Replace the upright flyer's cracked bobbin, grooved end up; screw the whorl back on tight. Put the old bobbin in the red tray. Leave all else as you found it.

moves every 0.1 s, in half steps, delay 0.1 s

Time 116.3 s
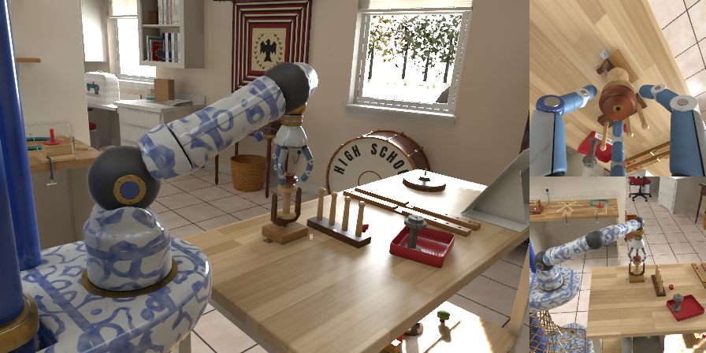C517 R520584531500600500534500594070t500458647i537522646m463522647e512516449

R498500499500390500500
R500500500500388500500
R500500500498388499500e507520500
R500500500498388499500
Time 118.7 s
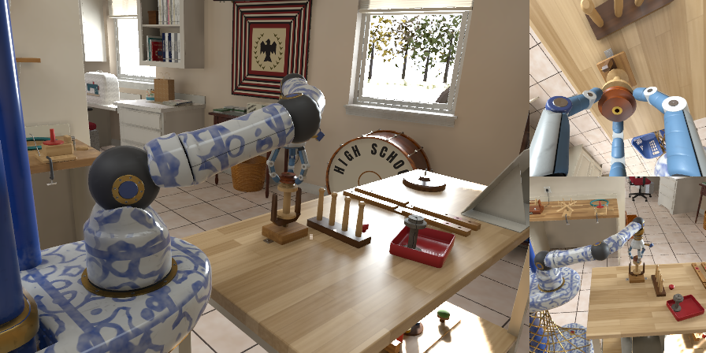C517 R520583531500600501479501402051t500467648i528517647m471518648e517529449

R500500500499546502500t500517493i482490492m520487491
R500502500500586500500t500528487i471485483m530481482e497492501
R500500500501608498500t500529487i469483482m532480480
R501498498500612500500m532479481e498490496
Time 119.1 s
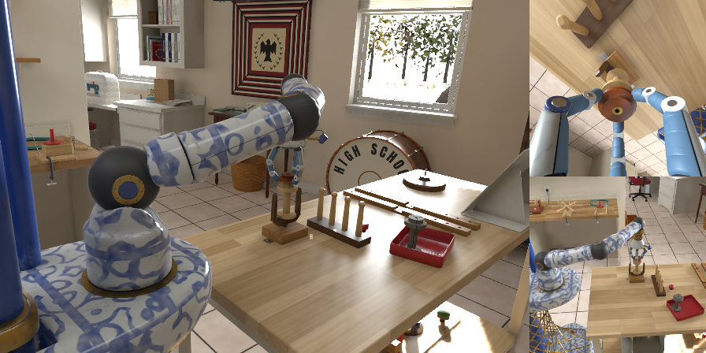C517 R520584531500600500450500413048t500468646i527515646m472517647e517528449

R500498500500612500500
R500498500500612500500m531479481e496488500
R500498500500612500500t500527488
R502498501500612500500e494488501
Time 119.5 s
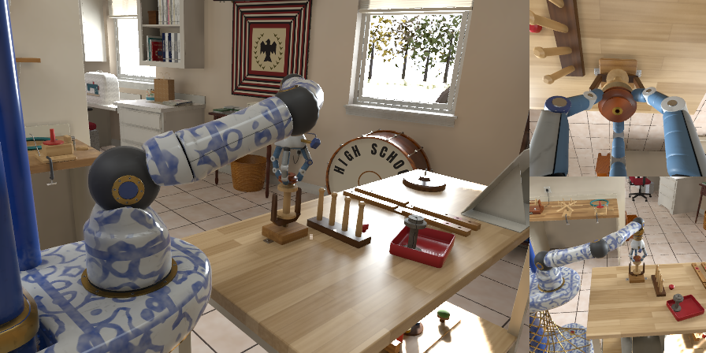C517 R520584531500600500401500485047t500468646i527515646m473517646e516526449

R503498499500612500500
R503496499500610500500
R502496501500610500500m530477481e493484500
R502496501500612500500
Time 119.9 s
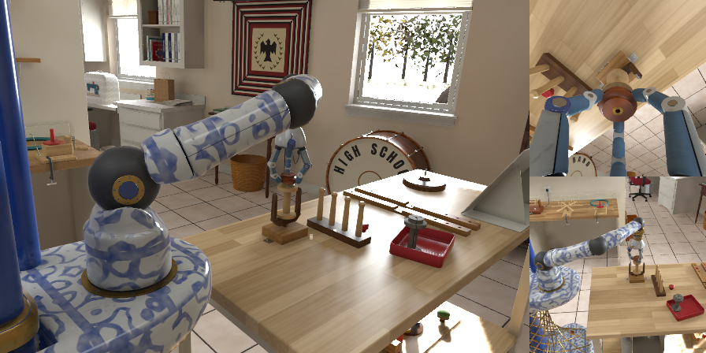C517 R520584531500600500420500561047t500469646i527515646m473518646e515523449

R503496499500612500500e493486500
R503496499500612500500
R503496499500612500500
R503496499500612500500i468484482e490482501
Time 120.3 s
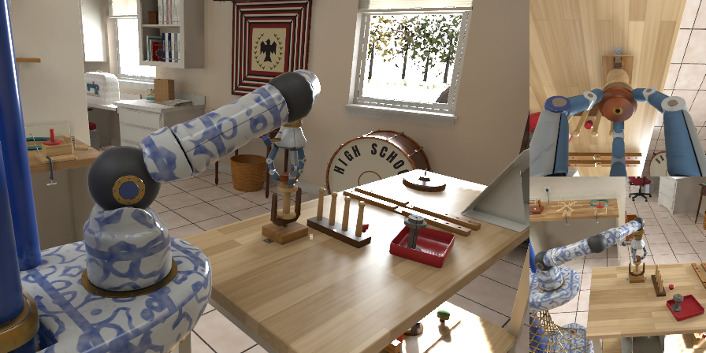C517 R520584531500600500489500599047t500469646i527515646m473517646e513520449

R503496499501612498500
R503496499501612498500
R503496499500612500500e488482500
R503496499502610501500
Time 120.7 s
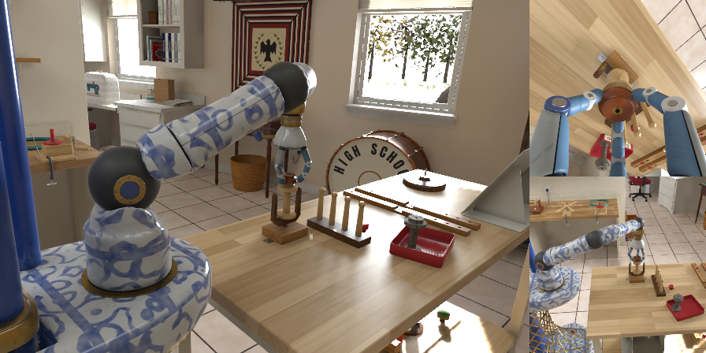C517 R520584531500600500564500577047t500468646i527516646m473517646e511515450

R503496499502612501500e490482501
R501496498500612500500
R501496498500612500500i469484483m530477481e486482503
R501494498501610498500
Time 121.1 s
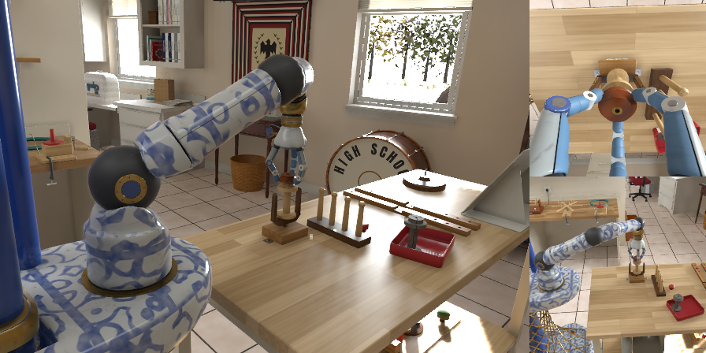C517 R520584531499600500600501508047t500468646i527516646m472517646e509512451

R501494498500610500500
R501494498500612500500e483482504
R501494498500612500500
R500494500501612498500
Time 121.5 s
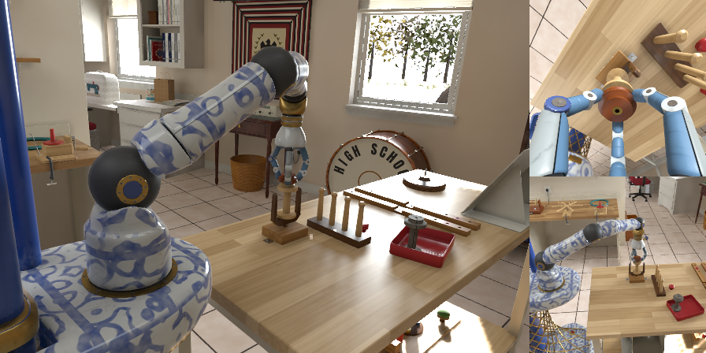C517 R520584531500600500575500434047t500468646i527516646m472516646e505508452

R500494500501610498500e481480504
R498494499502602501500
R498494499502568501500
hold
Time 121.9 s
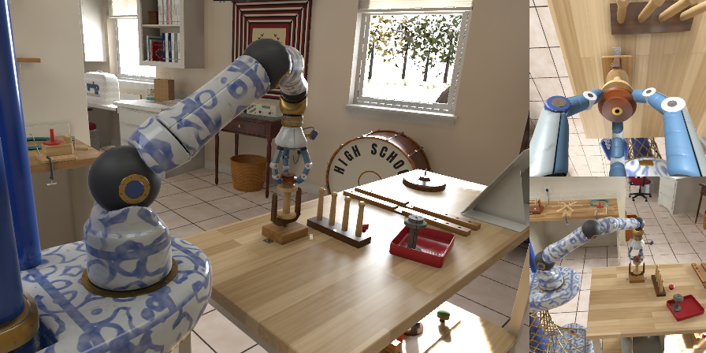C517 R520584531499600500510500400047t500468646i526516646m471516646e502505453

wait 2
Rt500514495i484490493m517487492
R500494500500498500500t500499500i500499500m501500500
R498494499500496500500i501500500m499500500
Rt500499500i501501500m499500500
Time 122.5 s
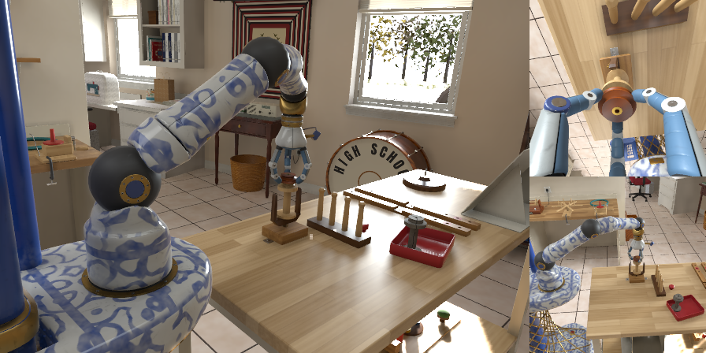C517 R520584531500600500505500400049t500467646i526517646m470517647e501504453

R500498500500496500500t500499500i501501500m499500500
R500500500500488500500t500498500i501501500m498501500
R500500500500454500500t500491500i508504500m493505500
R500500500500414500500t500492500i510504499e515514491
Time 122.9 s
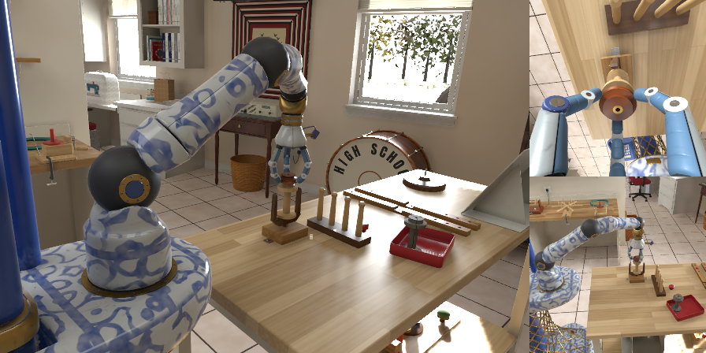C517 R520584531500600500510500401054t500465646i529519647m469517647e501504453

R501502498498394499500i507503500m495503500
R501500498498390499500i503501500m498501500e520520491
R498500499500388500500
R501500498500390500500
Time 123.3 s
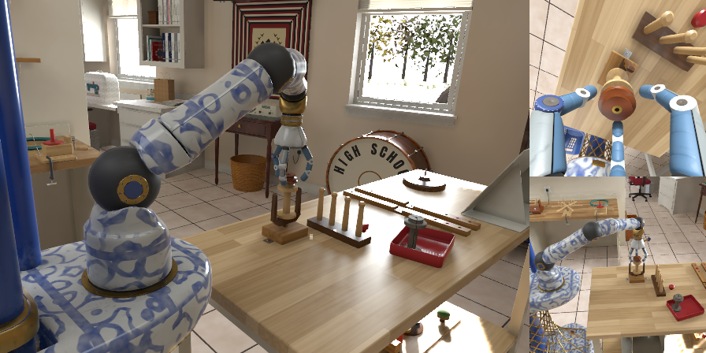C517 R520584531500600500571500430069t500458646i537522647m463521647e504507452

R501500498500390500500e519520493
R500500500500390500500
R500500500500388500500
R500500500498388499500e514520497
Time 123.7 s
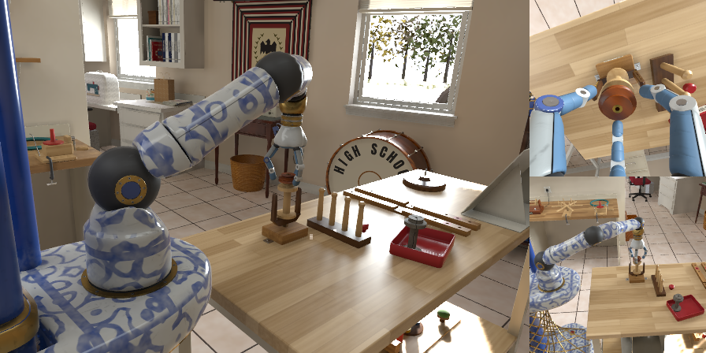C517 R520584531500600500600500492069t500458646i537522647m463521647e508511450

R500500500498390499500
R503500499500390500500
R500500500500390500500e514520497
R498500499500388500500
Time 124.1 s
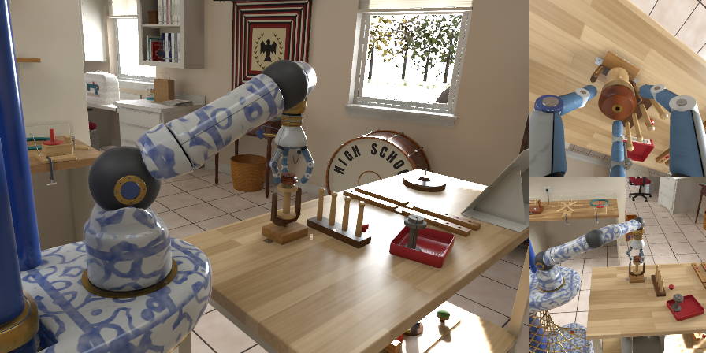C517 R520584531500600500568500573069t500458646i537522647m463521647e511515450

R500502500498388499500
R500500500498390499500e510520499
R498500499498390499500
R500500500500388500500
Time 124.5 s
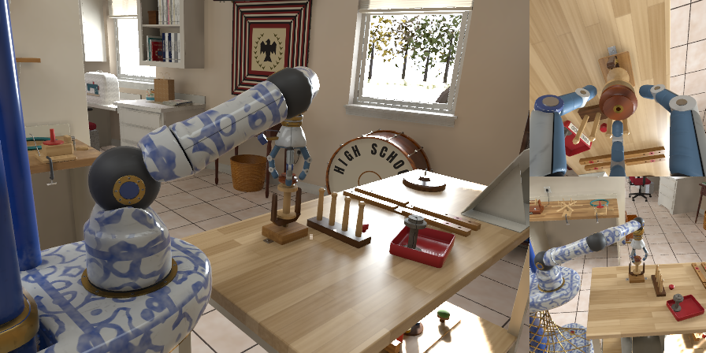C517 R520584531500600500495500600069t500458646i537522647m463521647e513519449

R498500499500388500500e510520499
R500500500500388500500
R500500500500390500500
R500498500498390499500e505516503
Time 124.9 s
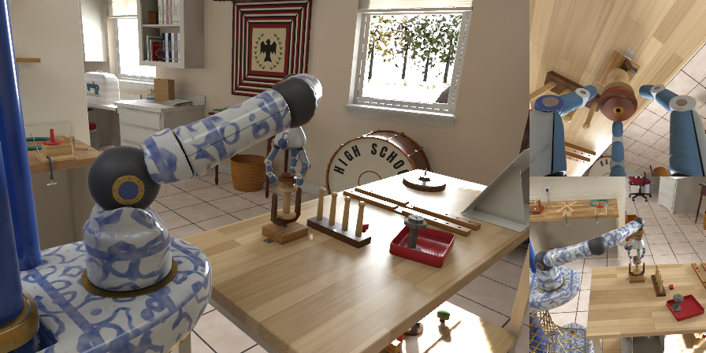C517 R520584531500600501431500573069t500458646i537522647m463521647e515523449

R500500500498388499500
R500502500500388500500
R500500500500388500500e506516499
R498500499500390500500
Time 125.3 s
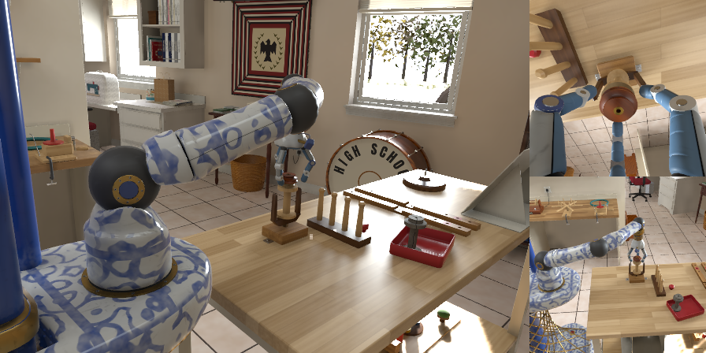C517 R520584531500600500400500491069t500458646i537522647m463521647e516525449

R500500500500390500500e504516500
R501500498500388500500
R501500498500388500500e504514500
R500500500500396500500
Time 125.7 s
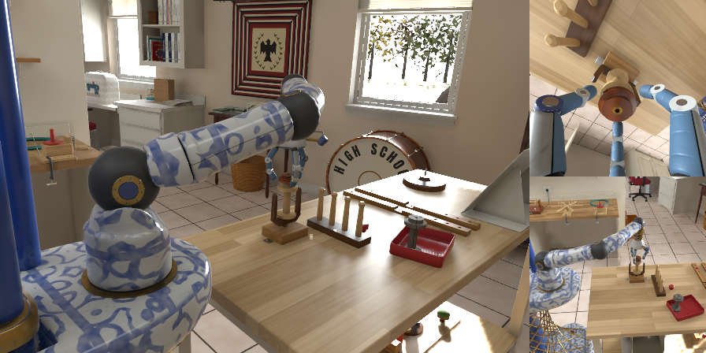C517 R520584531500600500437500422069t500458646i537522647m463521647e517528449

R500500500500434500500
R500500500501474498500
hold
R500498500500500500500
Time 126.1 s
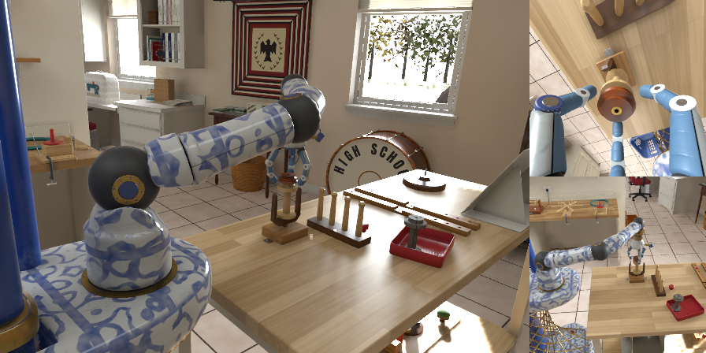C517 R520584531500600500482500402069t500458646i537522647m463521647e517530449

hold
hold
R498500499500502500500t500502500i498498500m503499500
R498500499500504500500t500508500i493495500m508496500
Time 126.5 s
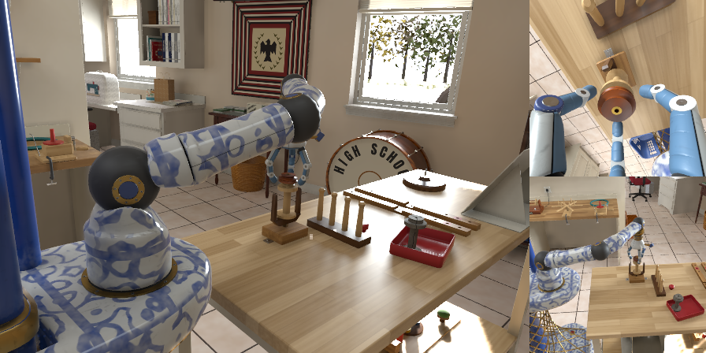C517 R520584531500600500482500402069t500458646i537522647m463521647e517529449

R500500500t500512500i490494500m511494500
R500500500500504500500t500512500i489494500m511494500
Rt500502500i489494500m510494500
R501500498500510500500t500505498i494497498m507495497
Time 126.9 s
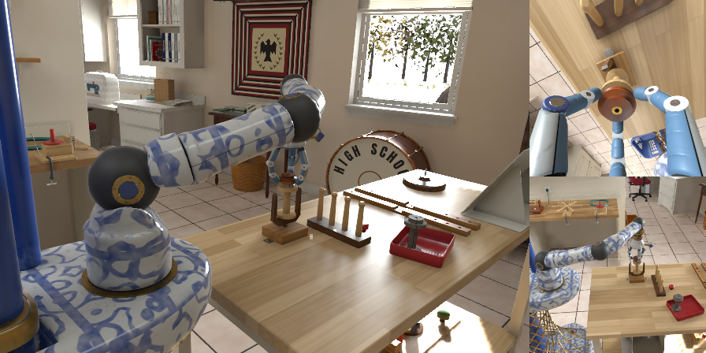C517 R520584531500600500480500402053t500465647i529517647m471518647e517529449

R501500498500546500500t500516494i481490491m519487490e501502498
R502500501500586500500t500527489i471484483m530481482
R500498500500606500500t500528488i469483482m533480481
R500498500500612500500e496488500
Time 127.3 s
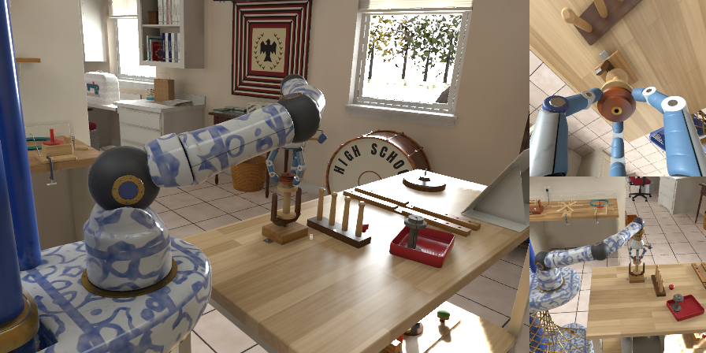C517 R520584531500600500450500413050t500466646i527516646m471517647e517529449

R500498500500612500500m532479481
R500496500500612500500t500526489m532478481e497490501
R500496500500612500500
R502498501500612500500
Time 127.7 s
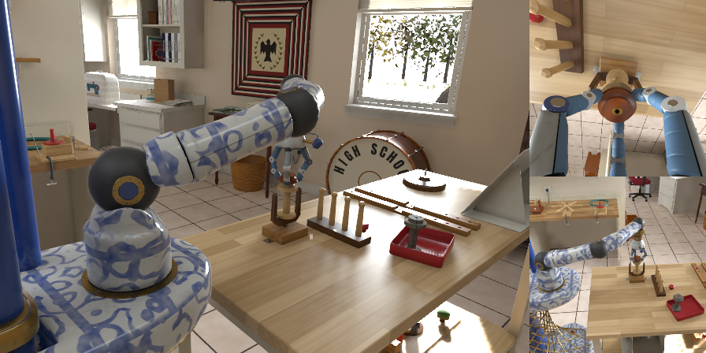C517 R520584530500600500406500466049t500467646i527515646m472518646e517526449

R502496501500612500500e493486500
R502496501500612500500
R503496499500612500500i469484483m531477481
R503496499500610500500e493484500
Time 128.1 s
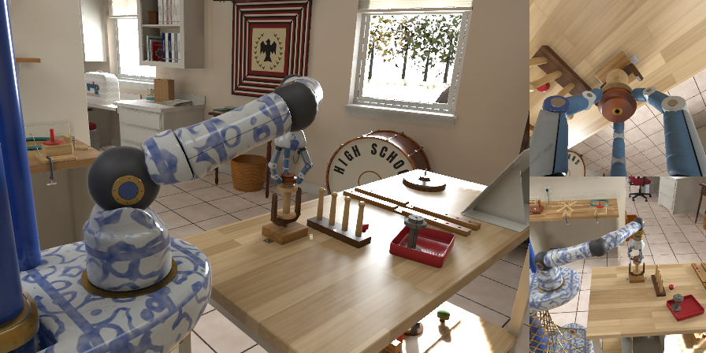C517 R520584531499600500415499553049t500467646i528515646m472518646e515523449

R503496499500612500500
R503496499500612500500e492484502
R503496499500612500500
R503496499500612500500i469484483m531476481e492482502
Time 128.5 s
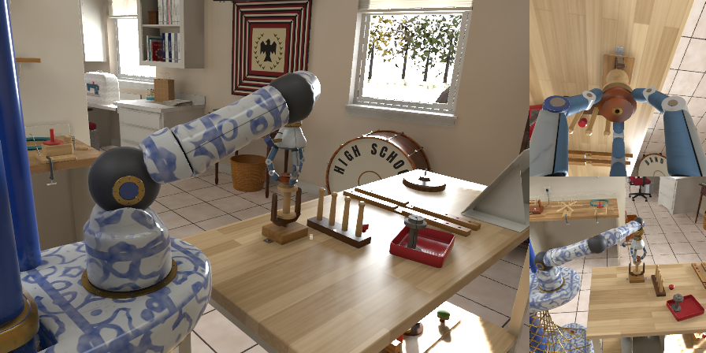C517 R520584531500600500469500595049t500467646i528515646m472518646e514520449

R504496498500612500500
R504496498500612500500
R504496498500612500500e489484502
R504494498500612500500
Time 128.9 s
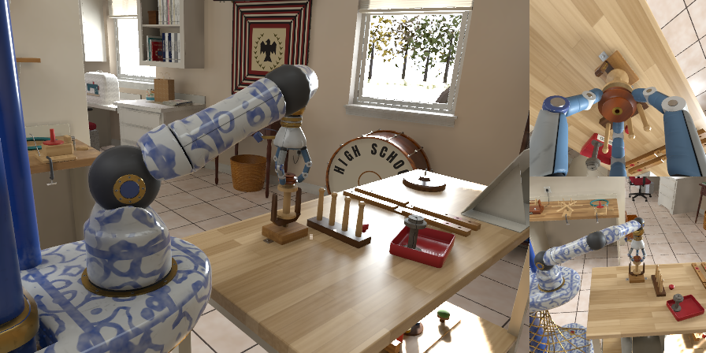C517 R520585531500600500555500583049t500467646i527516646m472517646e511516450

R502494497500612500500
R502496497501612498500e487480501
R502496497500612500500
R502494497502610501500
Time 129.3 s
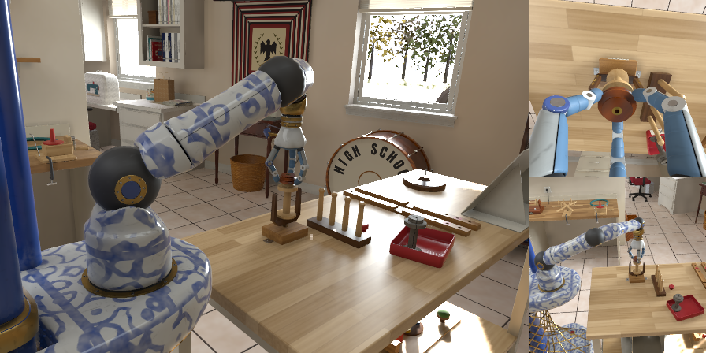C517 R520585531500600500598500518049t500467646i527516646m471516646e509512450

R501494498500610500500e483480504
R499494497500612500500
R499494497500612500500
R499494497501612498500e483480504
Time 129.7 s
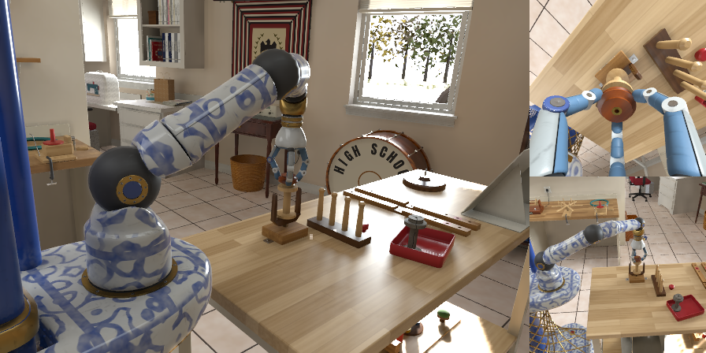C517 R520585531499600500581500442049t500467646i526517646m471515646e506509452

R498494499501612498500
R498494499502604501500
R498494499502566501500
R500494500500526500500i472481483
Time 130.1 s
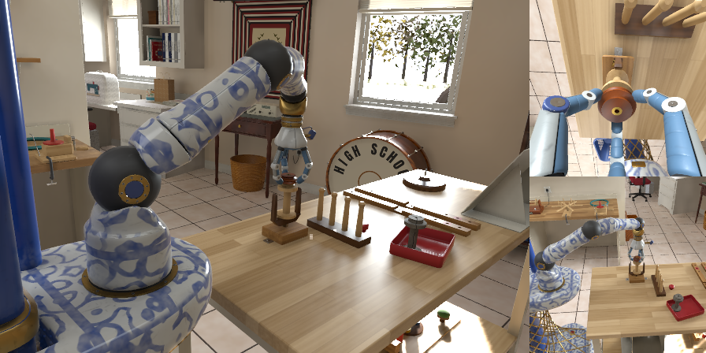C517 R520585531500600500525500403049t500467646i526517646m470515646e502505453

R499494502
hold
R497494501501498498500t500520493i478485489m526484487
Rt500507498i492495497m509494497
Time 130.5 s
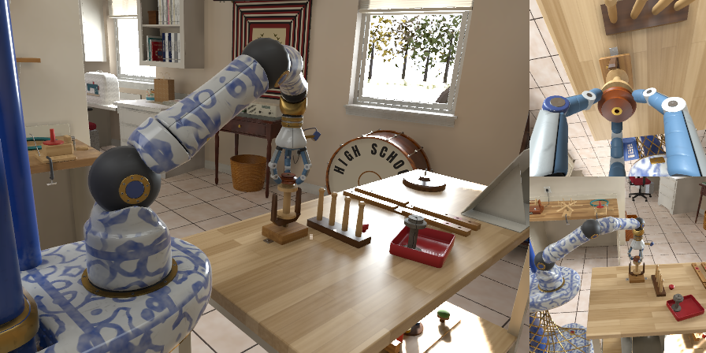C517 R520585530499600500504500400049t500467646i526517646m471516646e501505453

R499494502500496500500t500499500i500501500m499500500
R499494502500496500500t500499500i501500500m499501500
R500496500500496500500t500498500i501500500m499500500
R498498499500496500500t500497500i501500500m499500500
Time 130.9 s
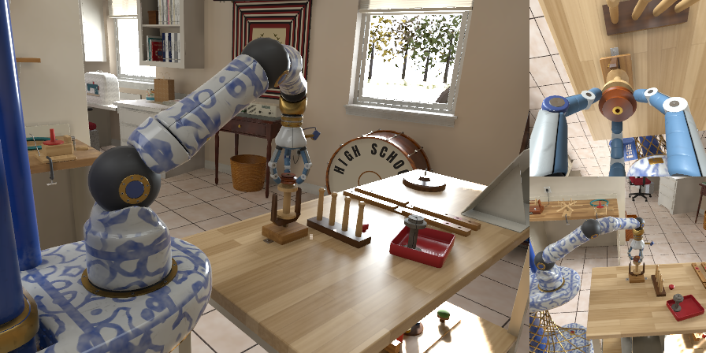C517 R520584531500600500506500400053t500466646i528519647m469517647e501504453

R500500500500490500500t500494500i505503500m495503500
R500500500500454500500t500493501i509504500m494505500e513510494
R501500498500414500500m495504500
R501500498500392500500i505501500m498502500
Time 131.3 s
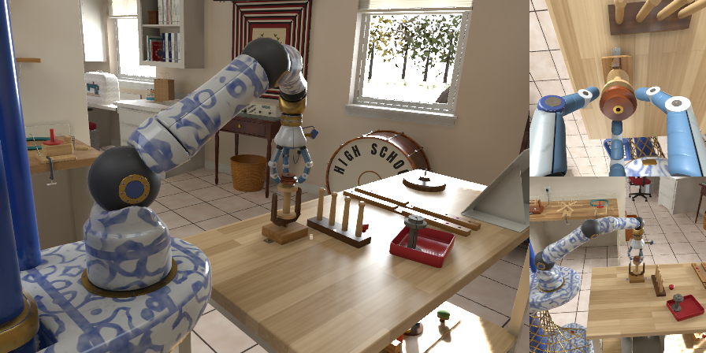C517 R520584531500600500513500401060t500462646i531520647m466518647e502505453

R501502498500390500500t500499500i501500500e519518493
R500500500498390499500
R501500498498390499500e519522493
R498500499500390500500
